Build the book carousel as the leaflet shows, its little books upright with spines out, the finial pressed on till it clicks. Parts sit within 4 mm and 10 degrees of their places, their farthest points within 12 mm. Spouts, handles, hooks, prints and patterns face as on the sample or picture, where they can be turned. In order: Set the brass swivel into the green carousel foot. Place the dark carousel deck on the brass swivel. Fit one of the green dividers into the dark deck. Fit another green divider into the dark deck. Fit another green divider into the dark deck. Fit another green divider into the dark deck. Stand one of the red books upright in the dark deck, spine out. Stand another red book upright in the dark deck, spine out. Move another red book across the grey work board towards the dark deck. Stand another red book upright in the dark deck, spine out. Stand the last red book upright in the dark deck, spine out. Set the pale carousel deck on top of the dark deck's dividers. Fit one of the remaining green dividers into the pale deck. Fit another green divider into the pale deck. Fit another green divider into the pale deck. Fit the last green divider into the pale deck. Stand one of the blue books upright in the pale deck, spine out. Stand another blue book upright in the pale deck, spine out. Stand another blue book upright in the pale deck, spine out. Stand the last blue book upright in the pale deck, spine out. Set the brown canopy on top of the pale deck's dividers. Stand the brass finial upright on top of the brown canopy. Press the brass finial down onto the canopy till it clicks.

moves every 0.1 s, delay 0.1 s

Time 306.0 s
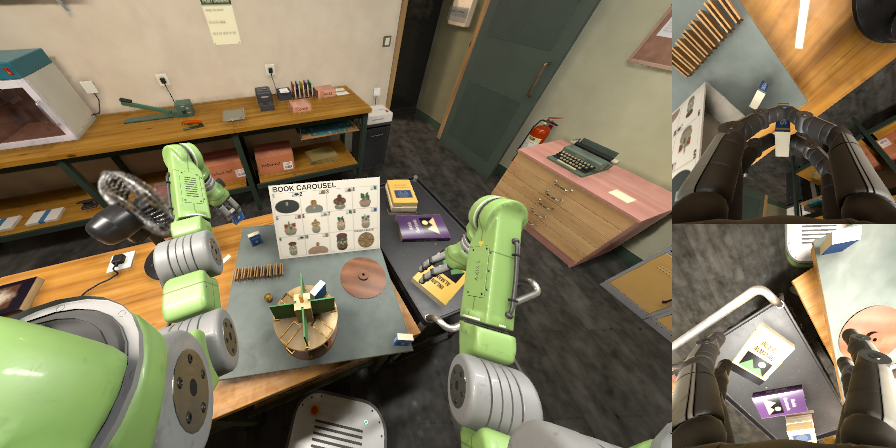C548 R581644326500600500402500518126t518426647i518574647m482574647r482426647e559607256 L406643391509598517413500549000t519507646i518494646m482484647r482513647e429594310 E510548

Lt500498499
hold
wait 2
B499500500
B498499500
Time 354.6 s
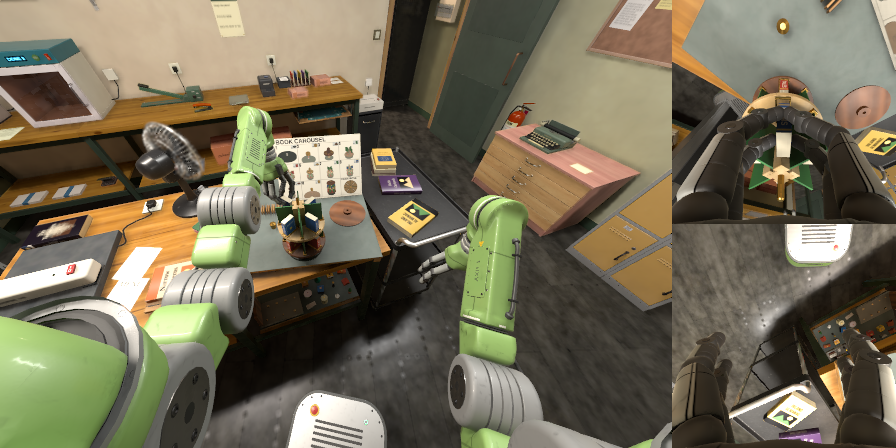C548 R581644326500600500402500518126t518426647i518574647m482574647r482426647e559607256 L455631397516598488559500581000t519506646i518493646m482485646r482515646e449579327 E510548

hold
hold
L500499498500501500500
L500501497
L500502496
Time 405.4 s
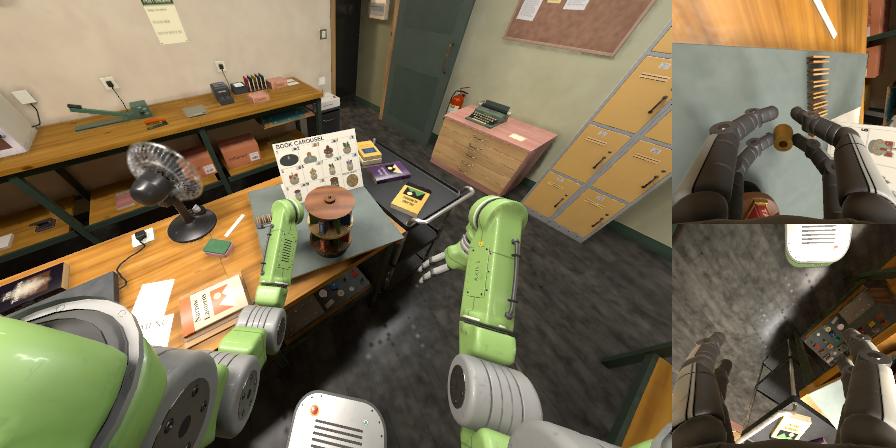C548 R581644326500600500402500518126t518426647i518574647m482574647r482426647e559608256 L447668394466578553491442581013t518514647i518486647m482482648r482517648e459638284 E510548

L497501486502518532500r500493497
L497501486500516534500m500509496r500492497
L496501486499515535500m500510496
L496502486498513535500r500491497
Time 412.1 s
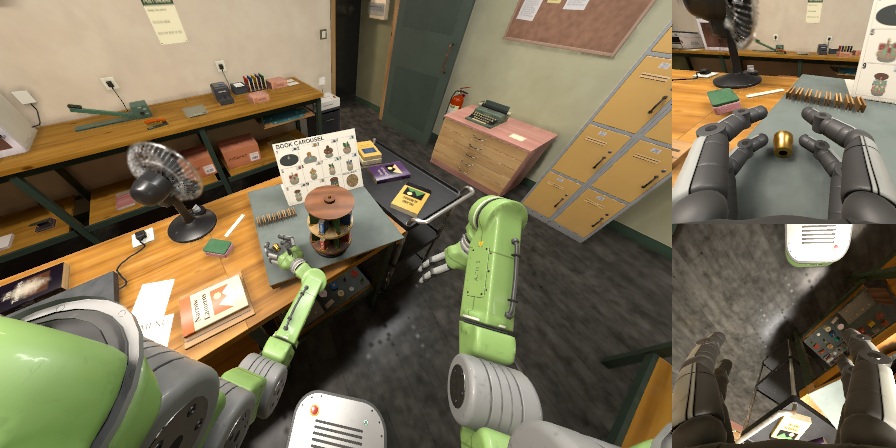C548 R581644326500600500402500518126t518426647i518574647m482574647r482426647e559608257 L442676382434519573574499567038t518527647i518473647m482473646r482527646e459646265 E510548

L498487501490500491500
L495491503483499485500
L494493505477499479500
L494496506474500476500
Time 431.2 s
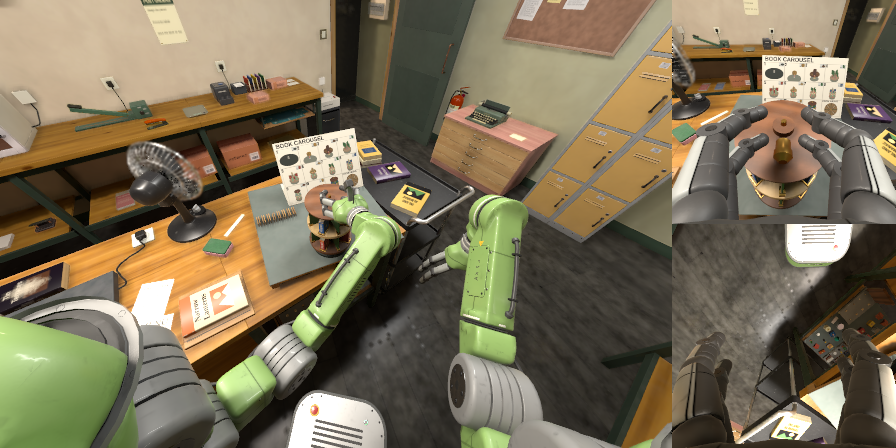C548 R581644326500600500402500518126t518426647i518574647m482574647r482426647e559607257 L501612378463525590592499538036t518526647i518474647m482474647r482526647e474629270 E510548

L500502495516500507500
L500501496513500506500
L500501497510500504500
L500501497507501503500
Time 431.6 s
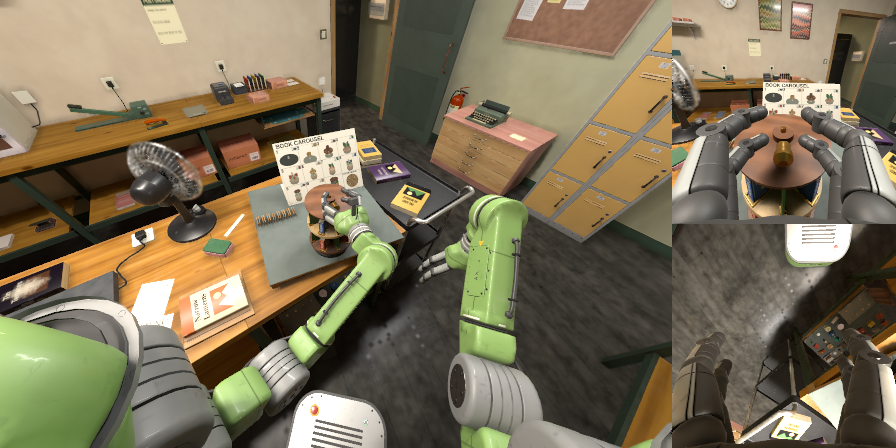C548 R581644326500600500402500518126t518426647i518574647m482574647r482426647e559607257 L501612377463502593593499537036t518526647i518474647m482474647r482526647e471634267 E510548

L499500498504500502500
hold
L499500499500500500500
hold
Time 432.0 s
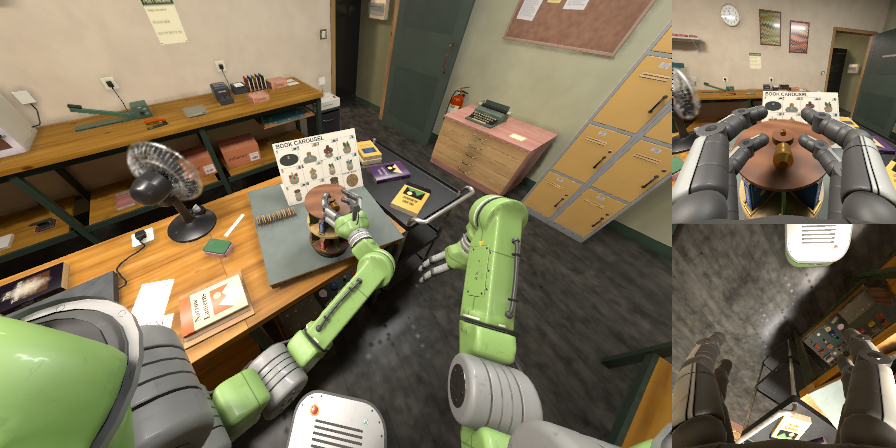C548 R581644326500600500402500518126t518426647i518574647m482574647r482426647e559607257 L501613376463496593593500537036t518526647i518474647m482474647r482526647e470635266 E510548

L499499499
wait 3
L500503498499499500500
L500507497498499500500
L500508497
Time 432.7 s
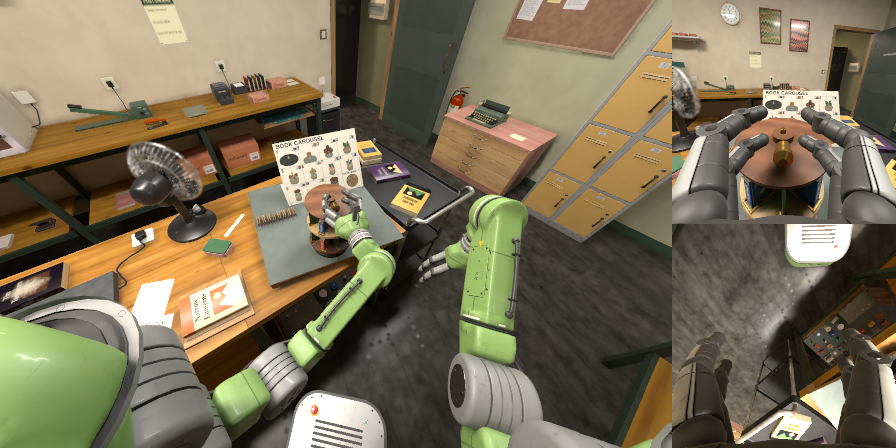C548 R581644326500600500402500518126t518426647i518574647m482574647r482426647e559607257 L502614376462498593593500538036t518526647i518474647m482474647r482526647e471635266 E510548

L499507498
L499507499
L499507499
L499506499
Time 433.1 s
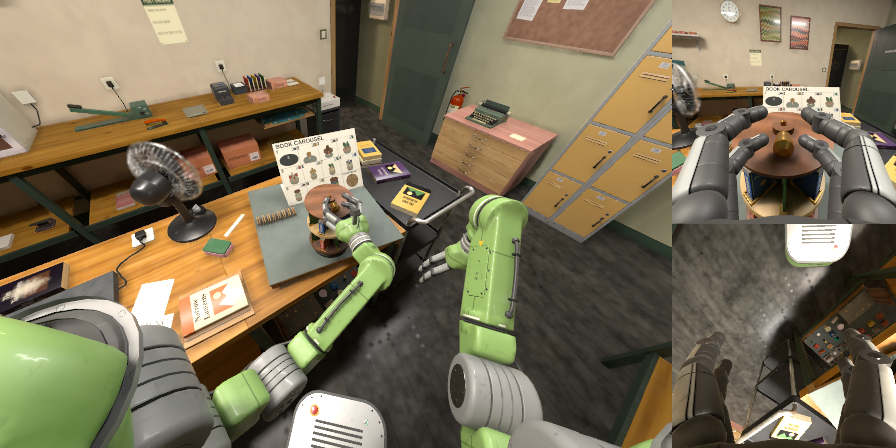C548 R581644326500600500402500518126t518426647i518574647m482574647r482426647e559607257 L502617376462498593593501538036t518526647i518474647m482474647r482526647e470635266 E510548

L499505499
L499503499
hold
hold
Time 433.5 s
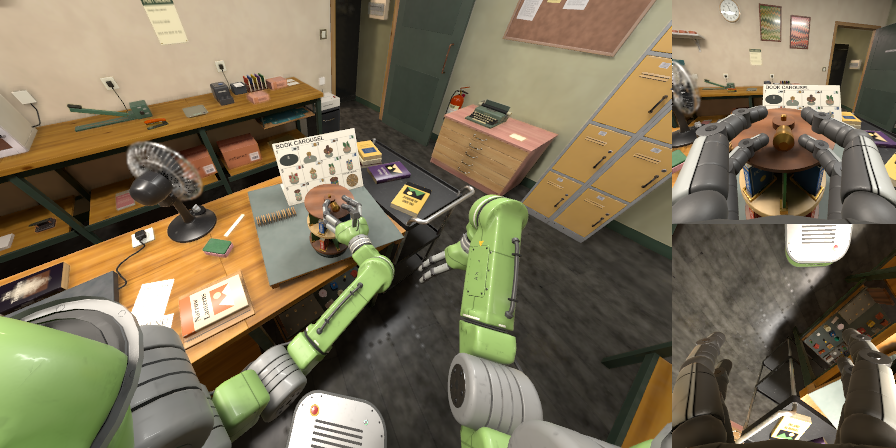C548 R581644326500600500402500518126t518426647i518574647m482574647r482426647e559607257 L502619376462498593593501538036t518526647i518474647m482474647r482526647e470636266 E510548

Lt500497500i500503500m500503500r500497500
Lt500492500i500505500m500505500r500495500
Lt500495500i500505500m500505500r500495500
Lt500495500i500505500m500505500r500495500
Lt500496500i500505500m500505500r500495500
Li500505500m500505500r500495500
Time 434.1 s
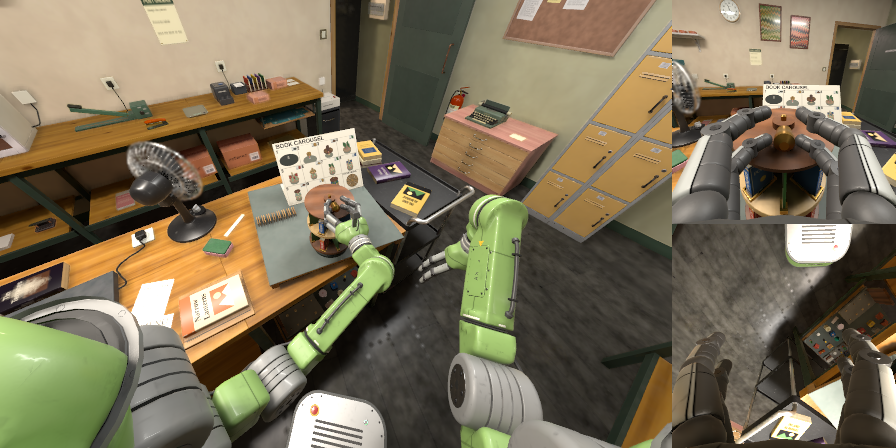C548 R581644326500600500402500518126t518426647i518574647m482574647r482426647e559607257 L502619376462498593593501538025t518520646i518479647m482479647r482521647e470636266 E510548

Lt500494497i500510496m500510496r500489496
Lt500487494i500521491m500522490r500477490
L499500499t500484492i500524487m500528486r500472486
Lt500489495i500516492m500526488r500474488
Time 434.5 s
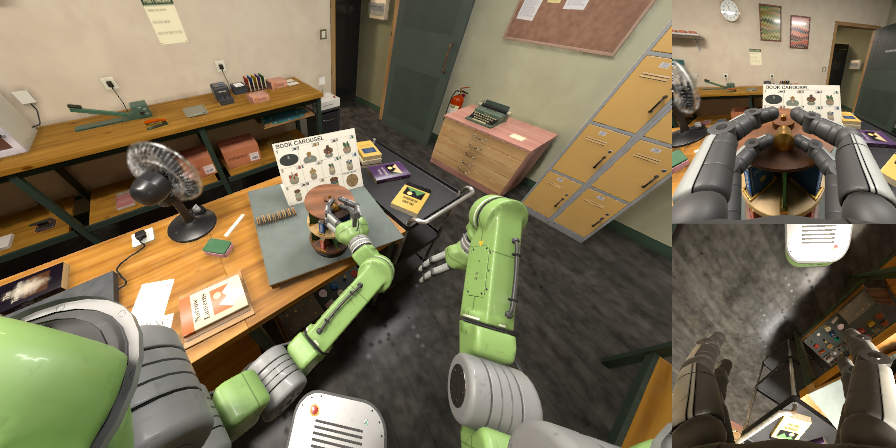C548 R581644326500600500402500518126t518426647i518574647m482574647r482426647e559607257 L502619376462498593593501538000t518509643i518494641m482482646r482518646e470636266 E510548

Lt500497499i500505498m500521491r500479491
Lt500504501i500495502m500511496r500489496
Lt500509503i500487505m500503499r500497499
L499496499m500503499
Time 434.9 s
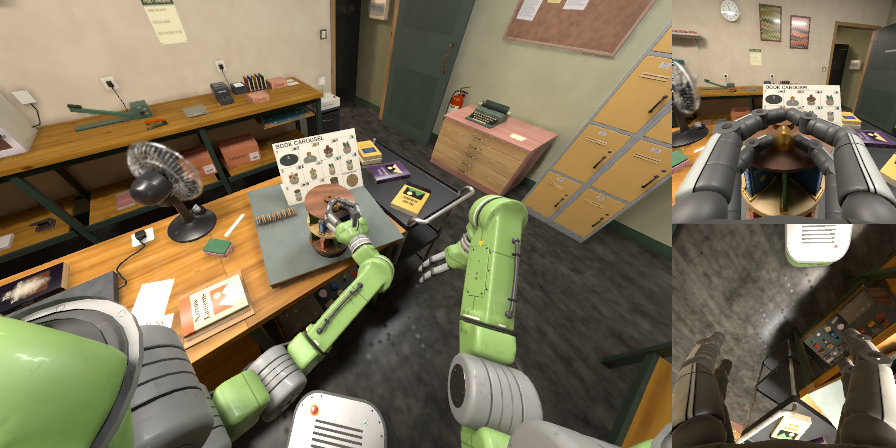C548 R581644326500600500402500518126t518426647i518574647m482574647r482426647e559607257 L502619376462498593593501538000t518510643i518494641m482482646r482519646e470636266 E510548

L499493499t500501500i500499500m500511496r500489496
L499488499500500499500t500489496i500515493m500522491r500478491
L499485498t500479490i500529484m500534482r500465482
L499484498t500479489i500528483m500538478r500461478
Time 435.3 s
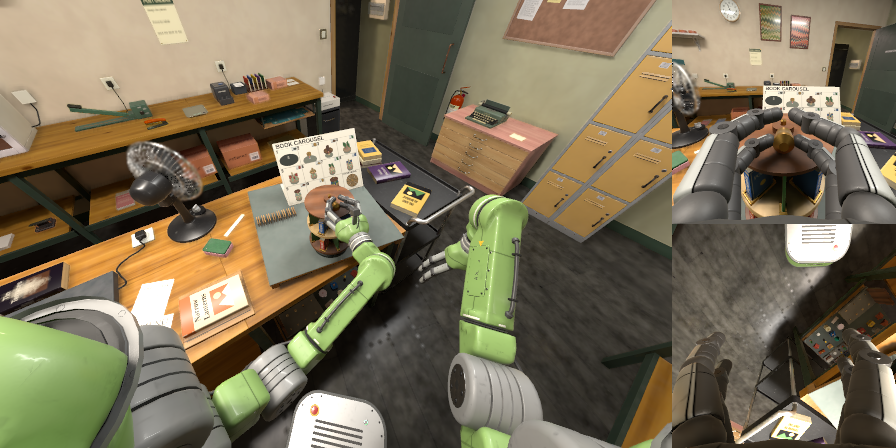C548 R581644326500600500402500518126t518426647i518574647m482574647r482426647e559607257 L502615376462499593593500538000t518507642i518496640m482482646r482518646e471635266 E510548

L499487498t500488493i500517490m500533482r500466482
L499492499t500495497i500507496m500525488r500475488
Lt500502500i500498501m500516494r500485494
Lt500509503i500488505m500506499r500495499
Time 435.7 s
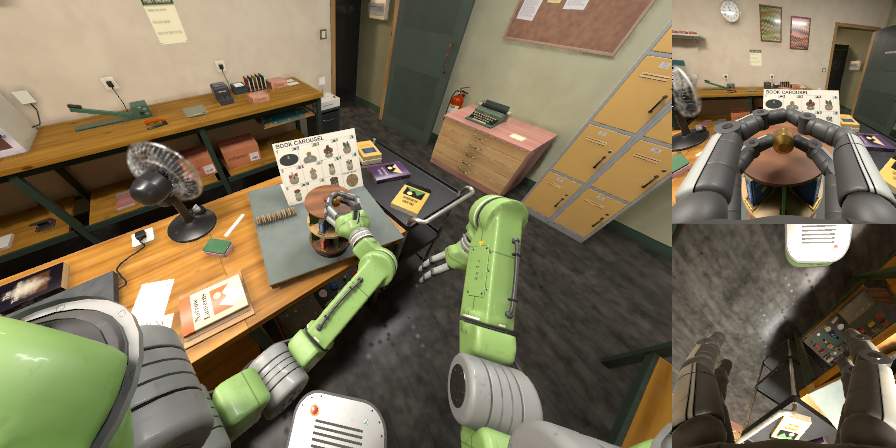C548 R581644326500600500402500518126t518426647i518574647m482574647r482426647e559607257 L502612376462499593593500538000t518508642i518496640m482482646r482518646e471634267 E510548

Lt500510503i500486505m500503499r500498499
Lt500505502i500492503m500507498r500493498
Lt500492497i500510495m500519492r500480492
Lt500480491i500527486m500532483r500467483
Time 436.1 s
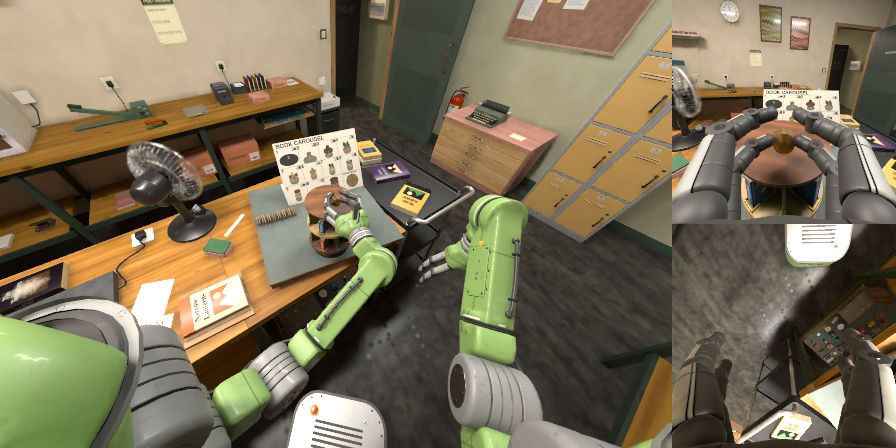C548 R581644326500600500402500518126t518426647i518574647m482574647r482426647e559607257 L502612376462499593593500538015t518516645i518485644m482482646r482519646e471634266 E510548

Lt500476487i500532480m500540476r500460476
Lt500485491i500521487m500537478r500462478
Lt500492495i500511494m500529485r500471485
Lt500499499i500502499m500520492r500479491
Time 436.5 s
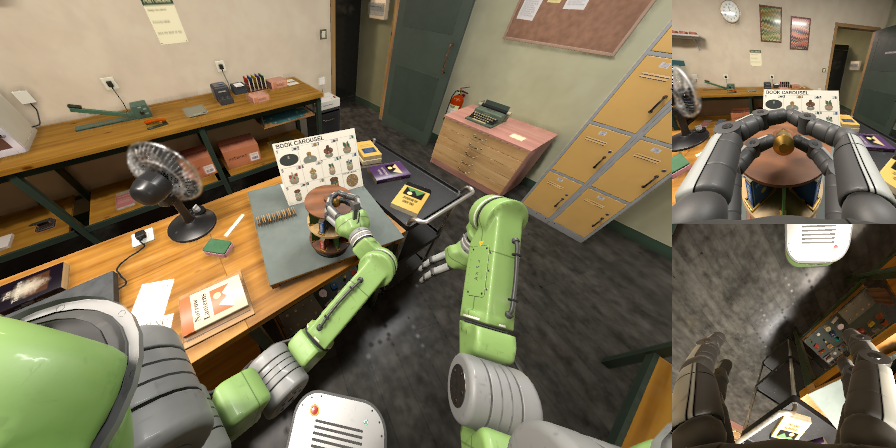C548 R581644326500600500402500518126t518426647i518574647m482574647r482426647e559607257 L502612376462499593593500538000t518507641i518497639m482483645r482518645e471634266 E510548

Lt500506502i500493504m500511497r500489497
Lt500511504i500484506m500502500r500498500
Li500486505
Lt500497498i500504497m500516493r500483493
Lt500481491i500526486m500532483r500467483
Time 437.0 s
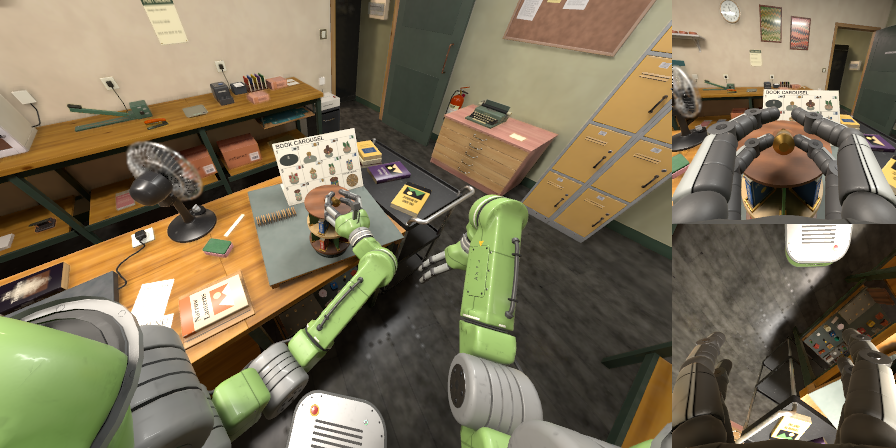C548 R581644326500600500402500518126t518426647i518574647m482574647r482426647e559607257 L502612376462499593593500538018t518518645i518484645m482482646r482519646e471634266 E510548

Lt500474486i500535478m500540475r500459475
Lt500482490i500524485m500539476
Lt500489494i500514492m500533482r500467482
Lt500496498i500505498m500524489r500476489
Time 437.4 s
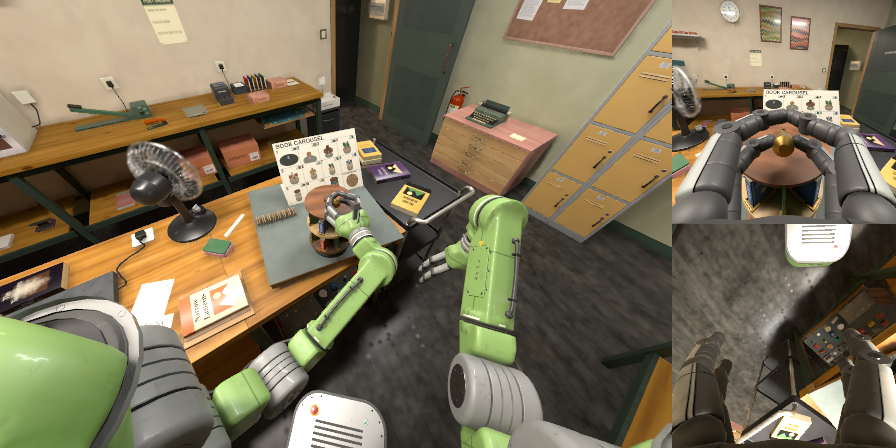C548 R581644326500600500402500518126t518426647i518574647m482574647r482426647e559607257 L502612376462499593593500538000t518507641i518497639m482483645r482517645e471634266 E510548

Lt500503501i500497502m500515495r500485494
Lt500510504i500487506m500505499r500495499
Lt500511504i500485506m500502500r500498500
Lt500504502i500493503m500508498r500492498
Lt500488495i500516492m500524489r500475489
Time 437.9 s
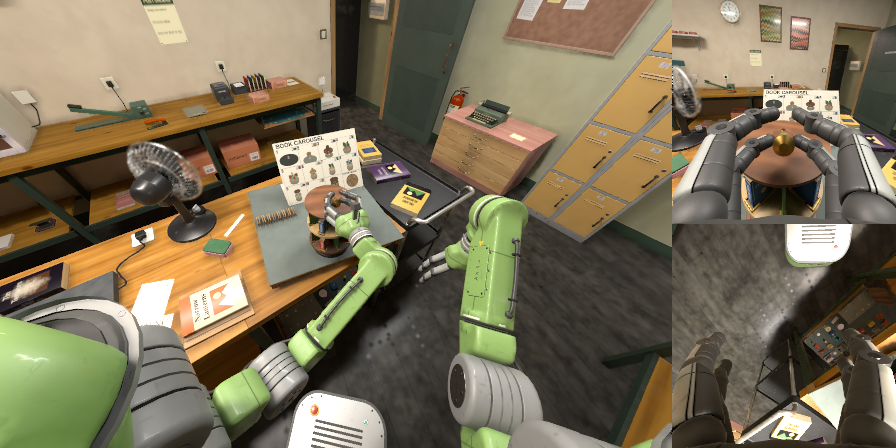C548 R581644326500600500402500518126t518426647i518574647m482574647r482426647e559607257 L502612376462499593593500538017t518517645i518484645m482482646r482518646e471634266 E510548

Lt500475487i500533480m500538478r500462477
Lt500477487i500531480m500540475r500460475
Lt500486492i500519488m500537478r500464478
Lt500493496i500510495m500529486r500472486
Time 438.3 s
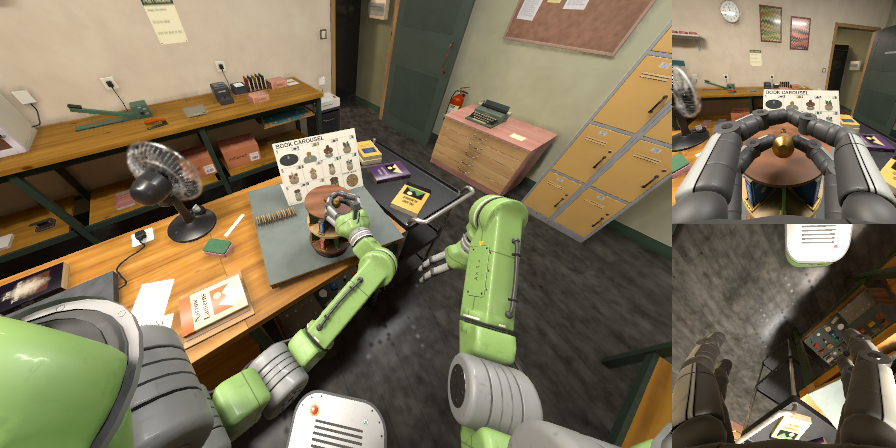C548 R581644326500600500402500518126t518426647i518574647m482574647r482426647e559607257 L502612376462499593593500538000t518507641i518497639m482484645r482516645e471634266 E510548

Lt500500499i500501500m500520492r500481492
Lt500507502i500492504m500510497r500490497
Lt500512504i500484506m500502500r500499500
Lt500510504
Lt500496499i500504498m500516494r500484494
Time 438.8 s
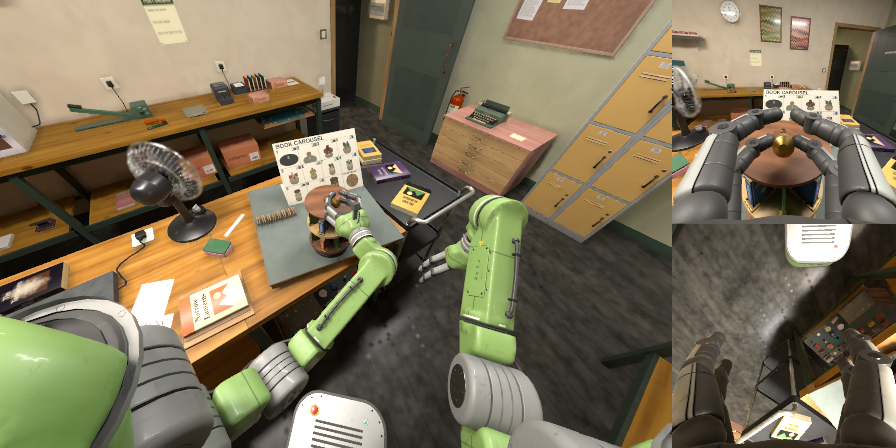C548 R581644326500600500402500518126t518426647i518574647m482574647r482426647e559607257 L502612376462499593593500538013t518516644i518487644m482482646r482518646e471634266 E510548

Lt500480491i500526486m500532483r500468484
Lt500473486i500535478m500540475r500460475
Lt500482490i500525484r500461476
Lt500490494i500514492m500532482r500468482
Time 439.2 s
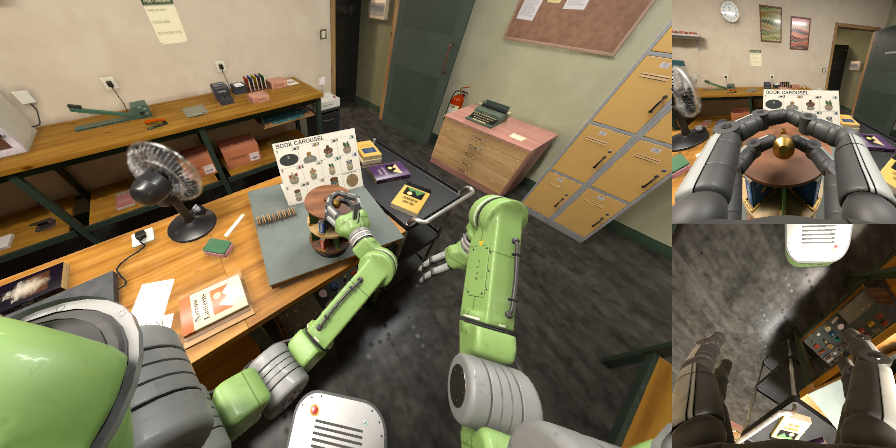C548 R581644326500600500402500518126t518426647i518574647m482574647r482426647e559607257 L502612376462499593593500538000t518507641i518497638m482485645r482516645e471634266 E510548

Lt500497498i500505498m500523489r500477489
Lt500503502i500496503m500514495r500486495
Lt500510504i500487506m500504499r500496499
Lt500511504i500484506m500501500r500499500
Lt500505502i500493503m500506498r500493498
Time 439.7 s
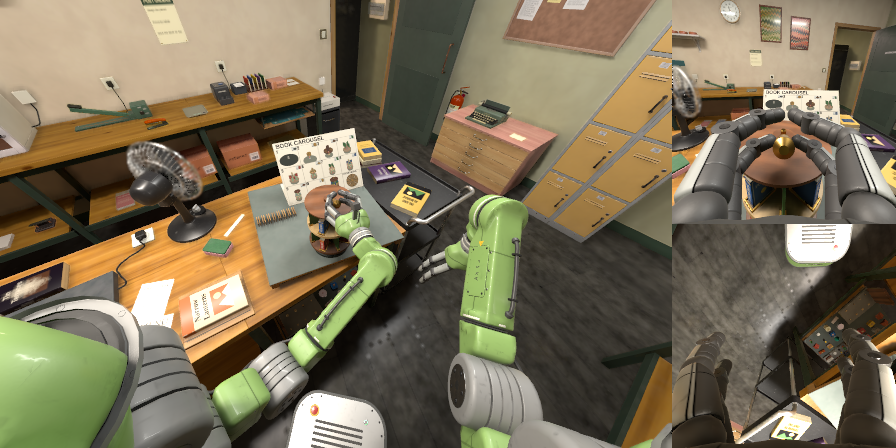C548 R581644326500600500402500518126t518426647i518574647m482574647r482426647e559607257 L502612376462499593593500538013t518516644i518487644m482483646r482518646e471634266 E510548

Lt500488494i500516492m500523489r500476489
Lt500475487i500534480m500537478r500462478
Lt500477487i500532479m500538476r500462476
Lt500487493i500519488m500535480r500465479
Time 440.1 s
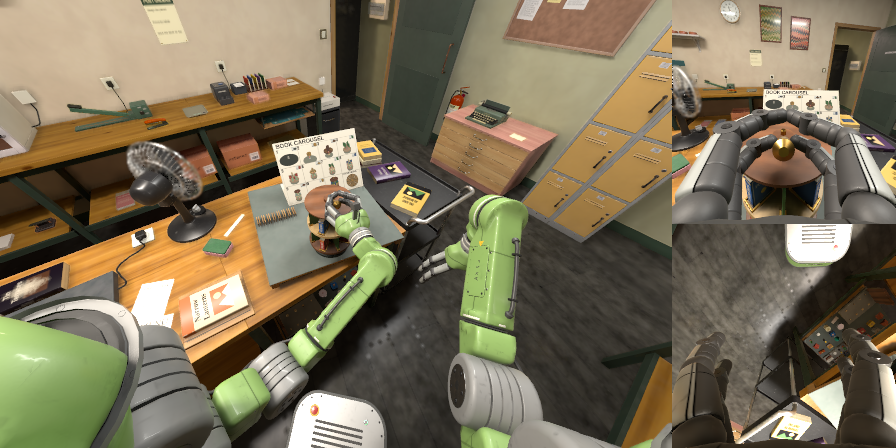C548 R581644326500600500402500518126t518426647i518574647m482574647r482426647e559607257 L502612376462499593593500538000t518507640i518497639m482486644r482515644e471634266 E510548

Lt500493497i500510495m500526487r500474487
Lt500499500i500501500m500517493r500483493
Lt500506503i500492504m500508498r500492498
Lt500512504i500484506m500500501r500501501
hold
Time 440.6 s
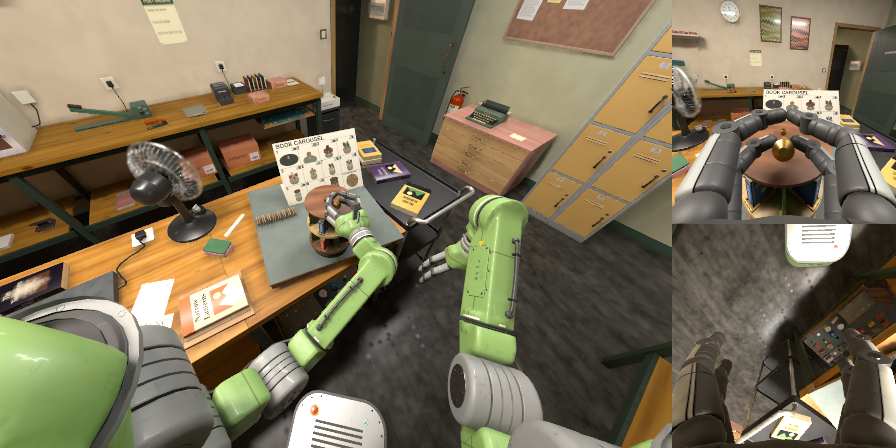C548 R581644326500600500402500518126t518426647i518574647m482574647r482426647e559607257 L502612376462499593593500538007t518513643i518490643m482484645r482516646e471634266 E510548

Lt500497498i500504498m500514494r500485494
Lt500480491i500526486m500530484r500469484
Lt500473486i500535478m500535478r500464477
Lt500480490i500527483m500527483r500473482
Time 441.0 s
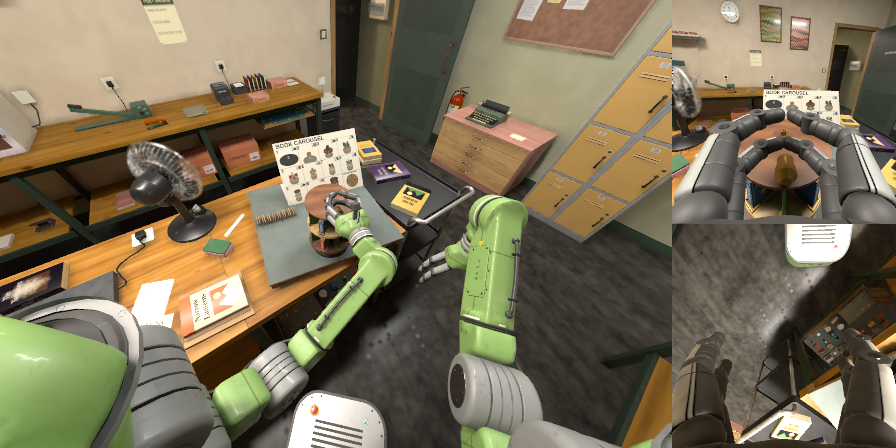C548 R581644326500600500402500518126t518426647i518574647m482574647r482426647e559607257 L502612376462499593593500538000t518507640i518497639m482495641r482505641e471634267 E510548

Lt500510506i500487508m500490506r500510506
Lt500512505i500488507m500491505r500508504
Lt500512505i500486507m500489505r500511505
Lt500502500i500498501m500499500r500501500
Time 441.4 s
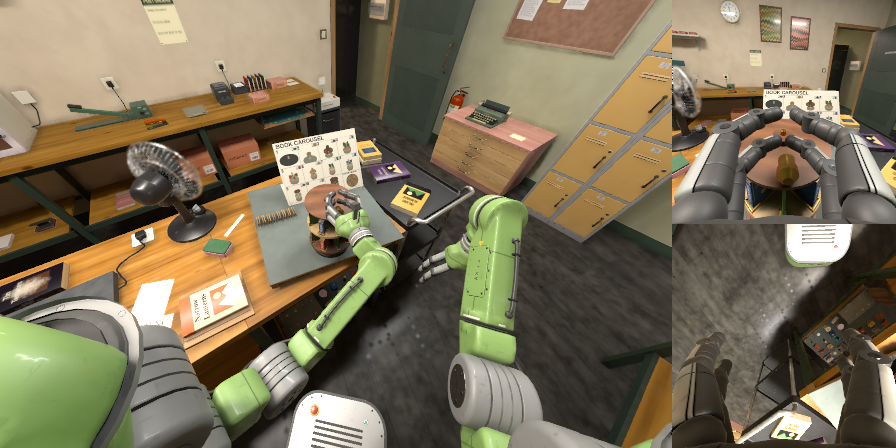C548 R581644326500600500402500518126t518426647i518574647m482574647r482426647e559607257 L502612376462499593593500538015t518517646i518487646m482487645r482512645e471634266 E510548

Lt500489495i500515493m500515493r500485493
L499498499498500500500t500479490i500529484m500529484r500472484
L498497501495500498500t500478489i500530482m500529482r500471482
L497496503491500496500t500509505i500487506m500490505r500510505
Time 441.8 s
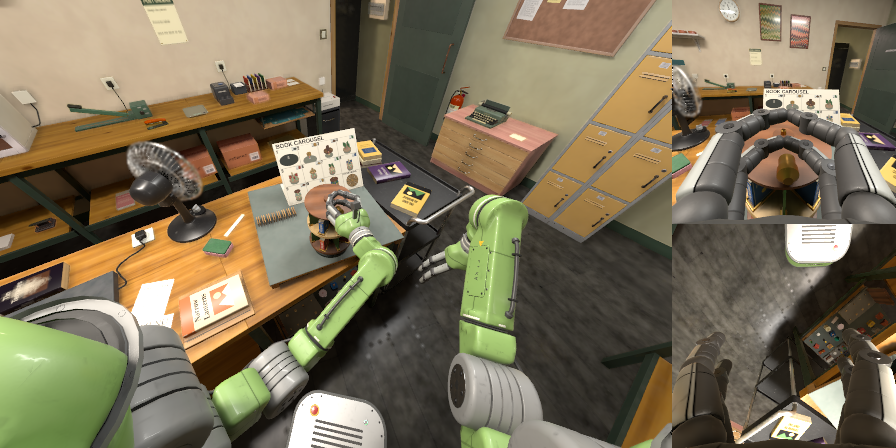C548 R581644326500600500402500518126t518426647i518574647m482574647r482426647e559607257 L501611376462502593593500538000t518508642i518498640m482495642r482505642e471633267 E510548

L496495505487499494500t500510504i500489506m500492504r500508504
L497493506484500493500t500507503i500491504m500494503r500506503
L497492506483500493500t500503502i500492503m500493502r500507502
L496493507482500492500t500500501i500496501m500496501r500504501
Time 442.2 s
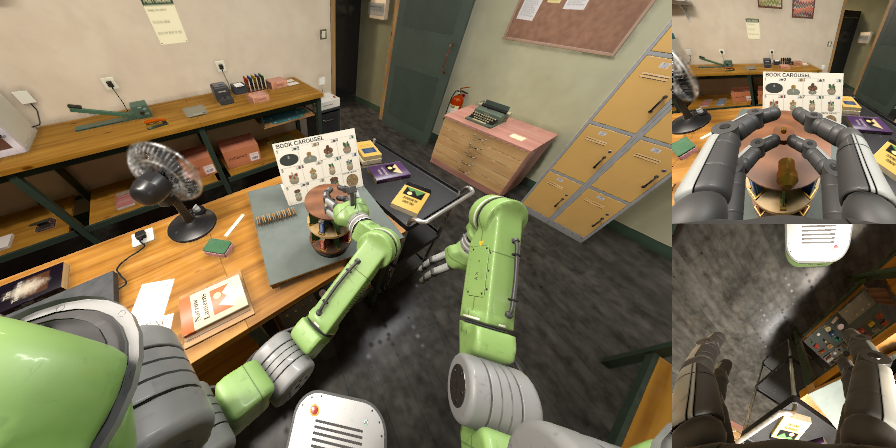C548 R581644326500600500402500518126t518426647i518574647m482574647r482426647e559607257 L500610379463525589592500538013t518516646i518487646m482488646r482512646e475627272 E510548

L496494507482500492500
L495495508482500492500t500499500
L495496508482500492500
L495497508482500492500t500499500
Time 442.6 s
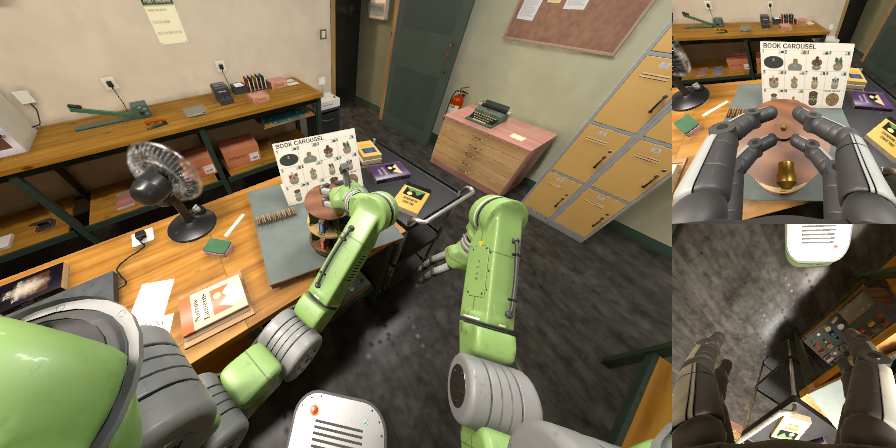C548 R581644326500600500402500518126t518426647i518574647m482574647r482426647e559607257 L499609382467552579592500538015t518516647i518485647m482485646r482515646e479618282 E510548

L495498508482500492500t500499500i500501500m500501500r500499500
L494497509482500492500
L494498509483500492500
L494498509483500492500
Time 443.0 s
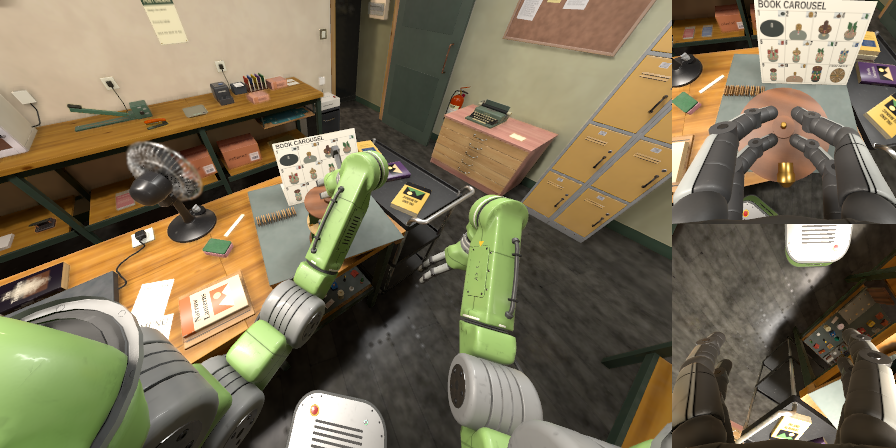C548 R581644326500600500402500518126t518426647i518574647m482574647r482426647e559607257 L497609386474574563592499538013t518515647i518485647m482486646r482515646e480607292 E510548

L494498509482500493500
L495498509482500493500
L495499509483500492500
L494501509483500492500
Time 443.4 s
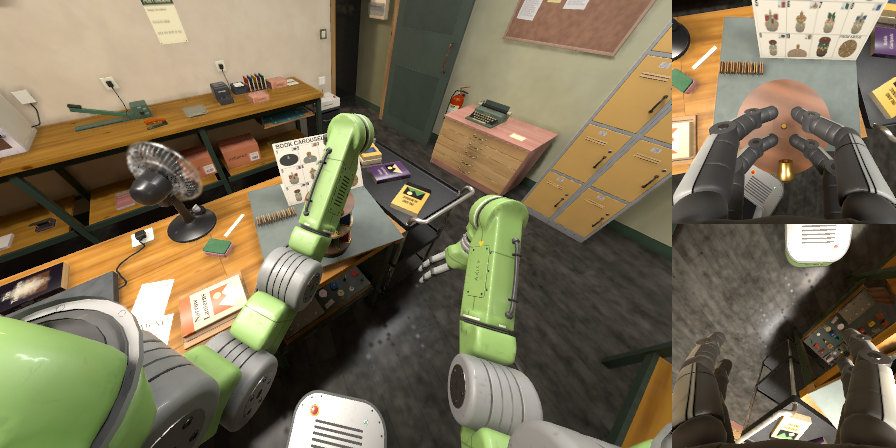C548 R581644326500600500402500518126t518426647i518574647m482574647r482426647e559607257 L496609390483590541592500539013t518515647i518486647m482486646r482514646e479593304 E510548

L494503509485500493500
L494504509488500495500
L495504507492500496500
L497503503495500497500
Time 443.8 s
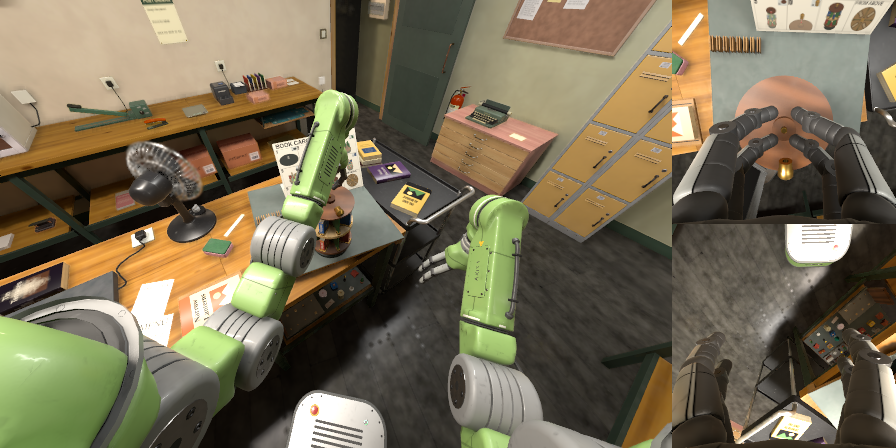C548 R581643326500600500402500518126t518426647i518574647m482574647r482426647e559607256 L494611393490597523592500539013t518515647i518486647m482486646r482514646e476583312 E510548

L498502500
hold
hold
hold
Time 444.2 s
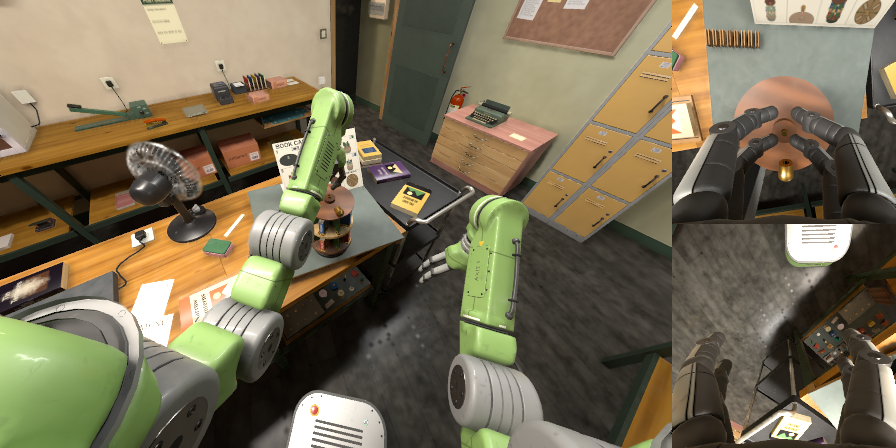C548 R581643326500600500402500518126t518426647i518574647m482574647r482426647e559607256 L494612394491597521592500539013t518515647i518486647m482486646r482514646e476583314 E510548

hold
L501499496500490498500t500502500i500498500m500497500r500502500
L502498493501480495500t500508500i500492500m500492500r500508500
L503497491501473494500t500513500i500487500m500487500r500513500
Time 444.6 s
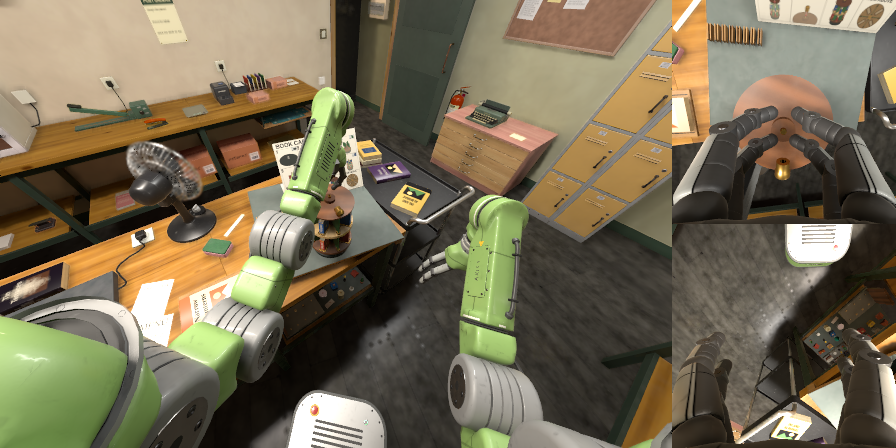C548 R581644326500600500402500518126t518426647i518574647m482574647r482426647e559607256 L494612393491597521588498548015t518516647i518485647m482485646r482515646e476583313 E510548

L504498489501469493500e502500498
L504498488501465492500e501496495
L504499488501462492500e500495494
L505499487501459492500e501494494
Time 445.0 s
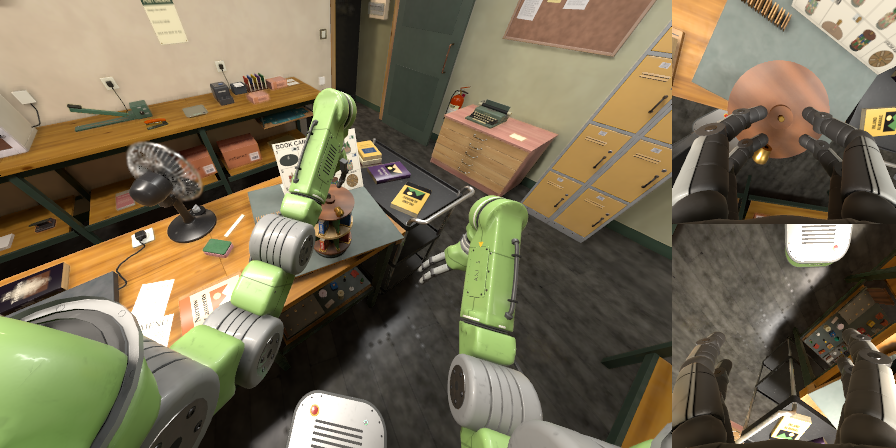C548 R581644326500600500402500518126t518426647i518574647m482574647r482426647e559608256 L496612389493598519556489582039t518528647i518473647m482473647r482527646e476584312 E510548

L506500487501457492500e501494493
L506501486501455492500e501498494
L505500486501454492500e501501495
L505501485501453492500e501500495
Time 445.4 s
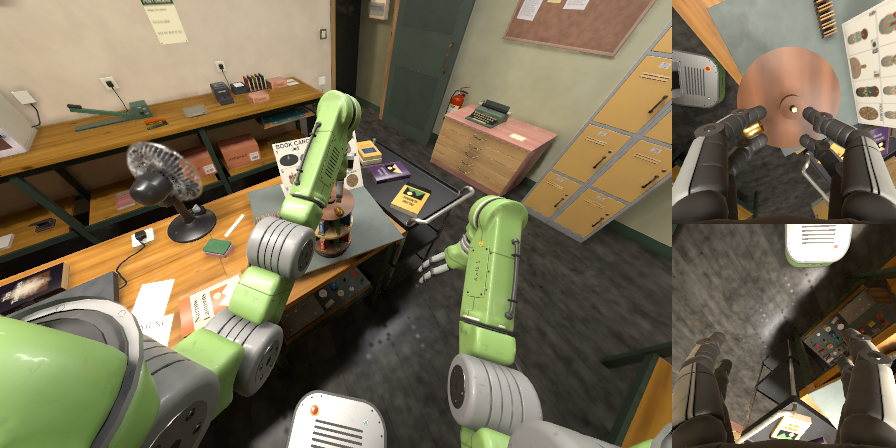C548 R581644326500600500402500518126t518426647i518574647m482574647r482426647e559608256 L499612383493599516494484598039t518528647i518472647m482473647r482528646e477582308 E510548

L505501485500452492500e501498494
L506502485500452492500e501499495
L506502486500453493500e501500495
L506503486500454493500e501501495
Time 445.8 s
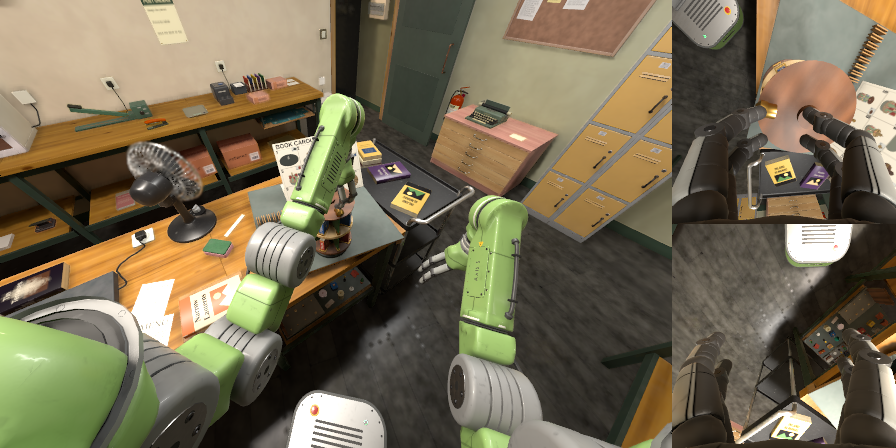C548 R581644326500600500402500518126t518426647i518574647m482574647r482426647e559608256 L502613377495599512424488564040t518528647i518472647m482473647r482528646e477583304 E510548

L505502487500455494500e501500495
L504503487499457495500e501501496
L504503487499459495500e501501496
L504503488500463496500e501501496
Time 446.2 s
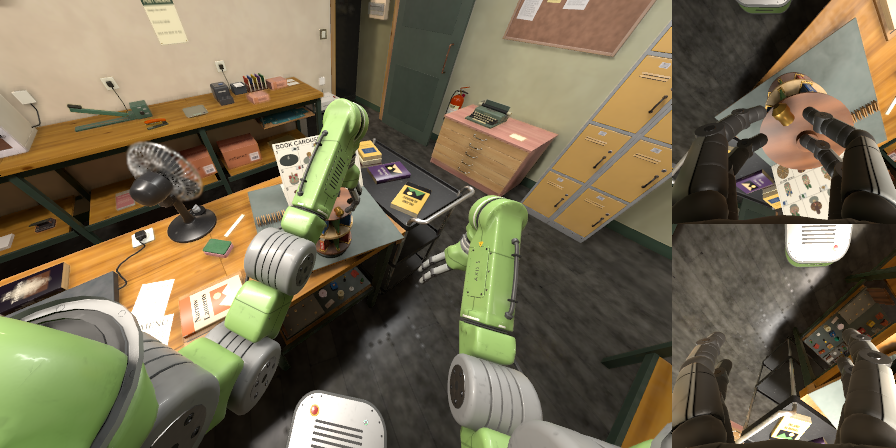C548 R581644326500600500402500518126t518426647i518574647m482574647r482426647e559608257 L504615372496599509401495514040t518528647i518472647m482472647r482528646e477583302 E510548

L504503490500466497500e501502497
L503503491499470497500e501502498
L502503492499476497500e500502498
L501502495500486498500
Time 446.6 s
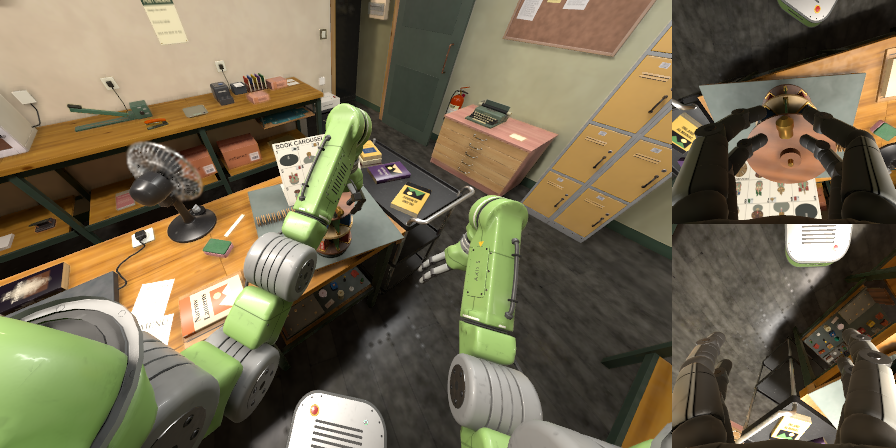C548 R581644326500600500402500518126t518426647i518574647m482574647r482426647e559608257 L506616369497600507406500467040t518528647i518472647m482472647r482528646e477584300 E510548

hold
L499499499500499500500
hold
hold
L499503499
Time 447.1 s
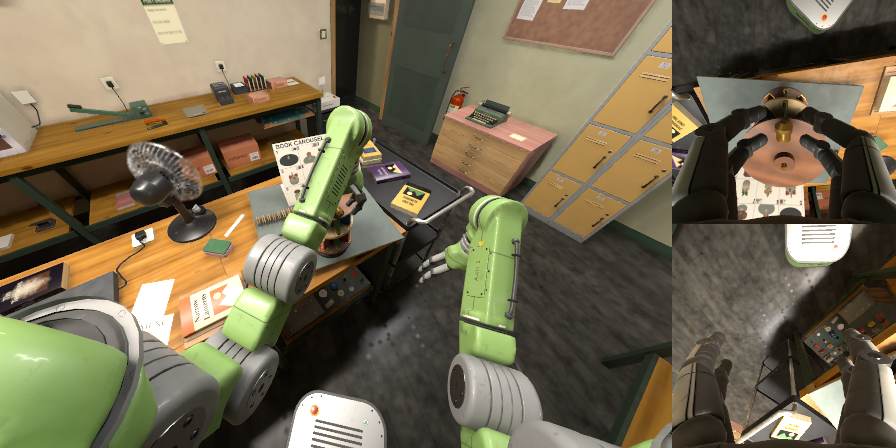C548 R581644326500600500402500518126t518426647i518574647m482574647r482426647e559608257 L506616368497600507409500459040t518528647i518472647m482472647r482528646e477584299 E510548

L499507499501500500500
L498509499e500505499
L498509498
L499507499
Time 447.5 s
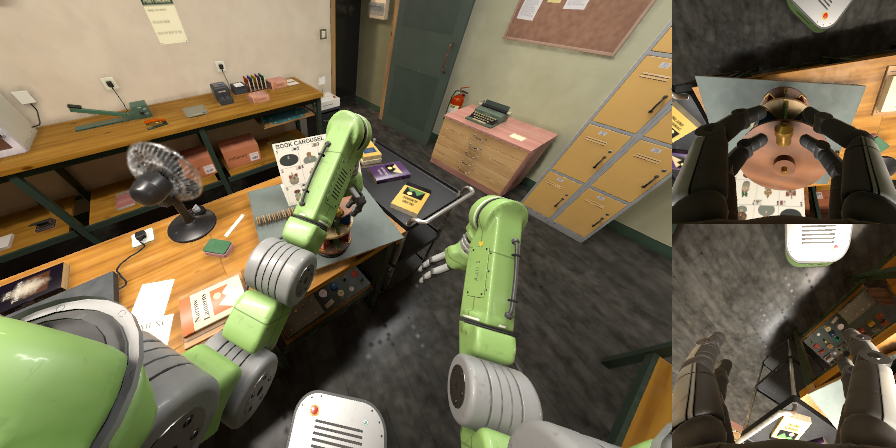C548 R581644326500600500402500518126t518426647i518574647m482574647r482426647e559608257 L506620368497600508409500459040t518528647i518472647m482472647r482528646e477587299 E510548

L499507499
L499506499
L499506499
hold
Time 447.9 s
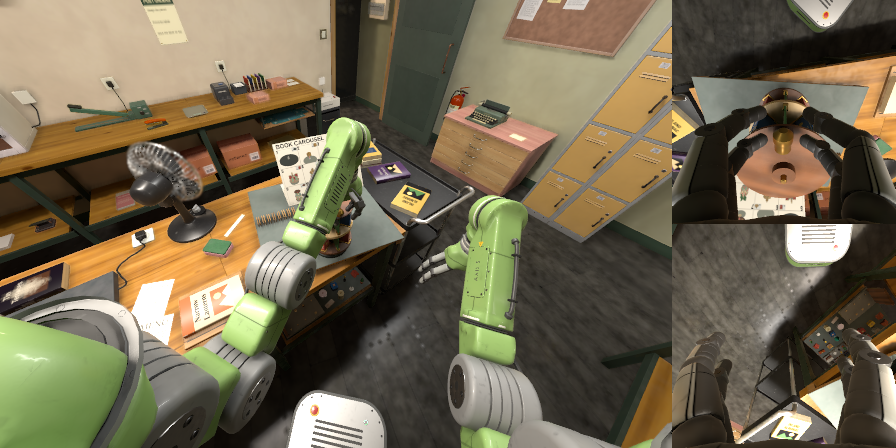C548 R581644326500600500402500518126t518426647i518574647m482574647r482426647e559608257 L506623368497600508409501459040t518528647i518472647m482472647r482528646e477589299 E510548

hold
L500499498
hold
hold
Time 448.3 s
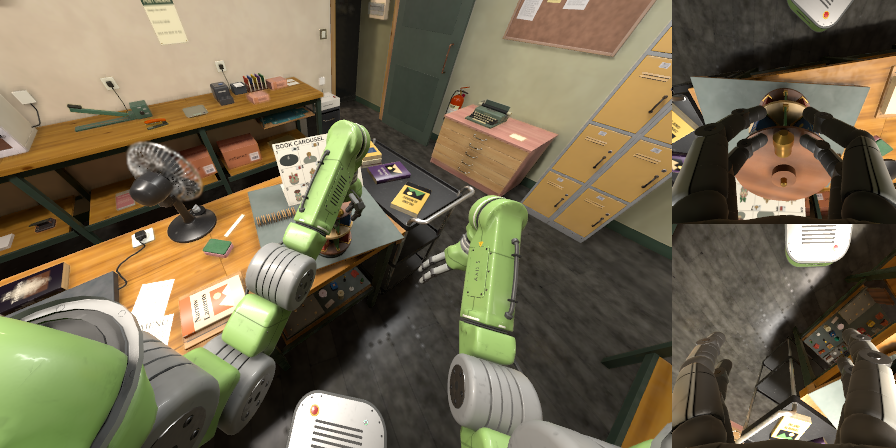C548 R581644326500600500402500518126t518426647i518574647m482574647r482426647e559608257 L506623368497600508409501459040t518528647i518472647m482472647r482528646e477590298 E510548

hold
L499500499t500494500i500506500m500505500r500495500
Lt500489500i500510500m500510500r500490500
Lt500492498i500512497m500511497r500489497
Lt500499500i500501500m500501500r500499500
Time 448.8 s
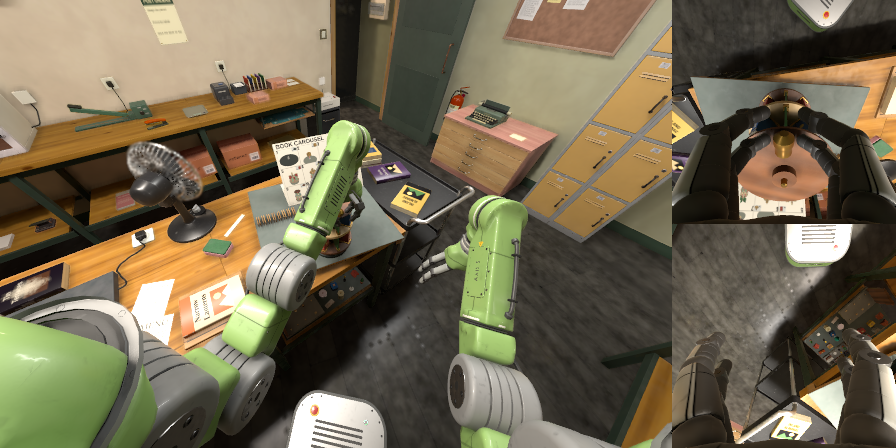C548 R581644326500600500402500518126t518426647i518574647m482574647r482426647e559608257 L506624368497600508409501459023t518519646i518481646m482480646r482520646e477590298 E510548

Lt500498500i500502500m500499500r500501500
L499499498t500489497i500514495m500515495r500485495
Lt500477490i500531485m500532485r500468485
Lt500473485i500538477m500540477r500460477
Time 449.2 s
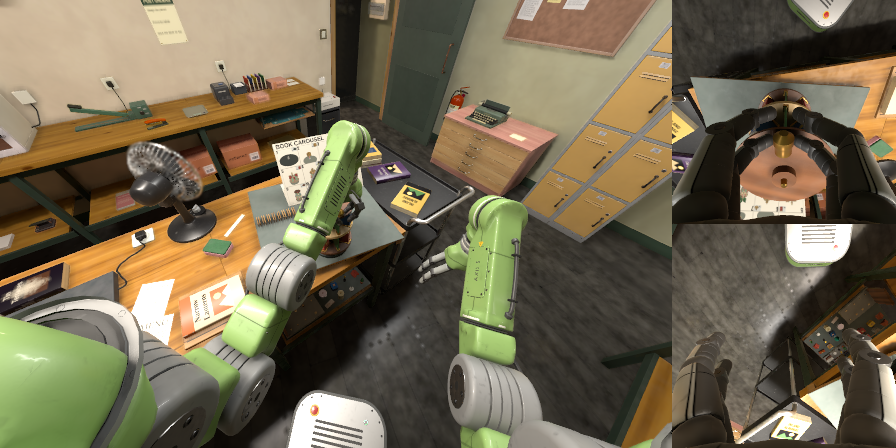C548 R581644326500600500402500518126t518426647i518574647m482574647r482426647e559608257 L506624368497600508409501459000t518509643i518494641m482482645r482518645e477590298 E510548

Lt500486493i500520489m500533483r500467483
Lt500510505i500486507m500500502r500500502
Lt500511505i500484507
hold
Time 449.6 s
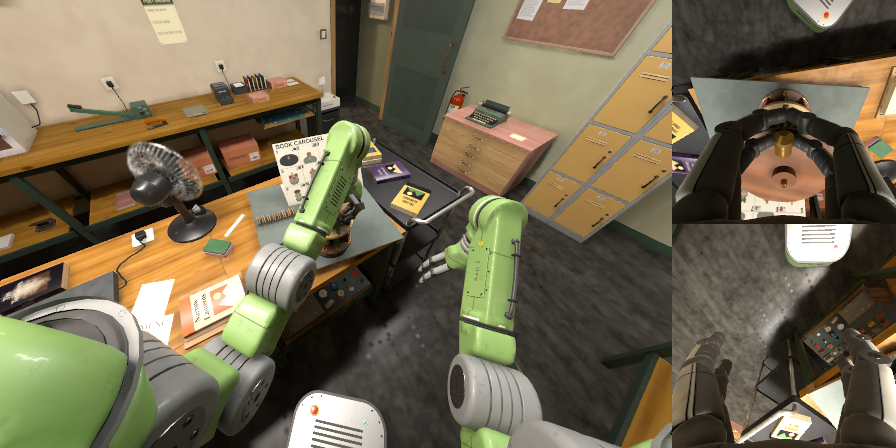C548 R581644326500600500402500518126t518426647i518574647m482574647r482426647e559608257 L506623368497600508409501459008t518513645i518490645m482481647r482519647e477590298 E510548

Li500492502m500502500
Lm500503500r500497500
hold
Lt500499500i500501500m500504499
Li500501500r500496499
